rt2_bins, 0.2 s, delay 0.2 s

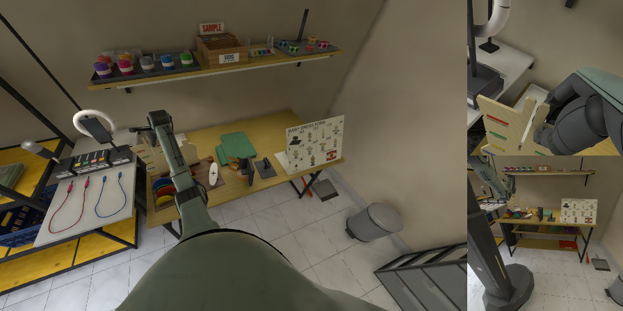R 760 303 1096, -5 30 -95, 97 24 2, 0, tips 20 47 148, 31 65 149, 9 65 149, -14 50 68. Base. Head -10 49. Camera 107 -13 1679, 64 -11 -76, -17 -99 0

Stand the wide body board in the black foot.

0 136 127 149 137 122 121 254 128 128 128 128 128 128 128 128 128 128 128 128 128 128 128 128 128
